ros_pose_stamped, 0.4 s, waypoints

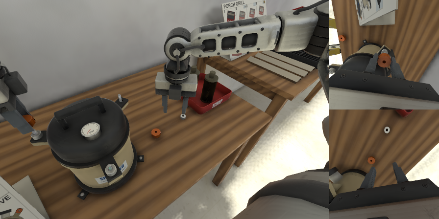R 419 -245 143, -1 0 -100, -59 -81 0, 48. L 479 125 225, -1 0 -100, 100 6 -1, 34. Base. Camera 111 -39 507, 62 -34 -70, -48 -88 0
right_pose: {position: {x: 0.4188, y: -0.2450, z: 0.1428}, orientation: {x: -0.952, y: 0.307, z: 0.003, w: 0.001}}
right_gripper: {position: 0.0478}
left_pose: {position: {x: 0.4794, y: 0.1253, z: 0.2250}, orientation: {x: -0.685, y: -0.729, z: 0.001, w: 0.003}}
left_gripper: {position: 0.0339}
base: {forward: 0.0000, left: 0.0000, turn_left: 0.000}

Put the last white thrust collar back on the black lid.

right_pose: {position: {x: 0.4770, y: -0.3304, z: 0.0594}, orientation: {x: -0.952, y: 0.307, z: 0.001, w: 0.001}}
left_pose: {position: {x: 0.4810, y: 0.1251, z: 0.2208}, orientation: {x: -0.682, y: -0.731, z: -0.001, w: 0.001}}
left_gripper: {position: 0.0004}
base: {forward: 0.0001, left: 0.0000, turn_left: 0.000}
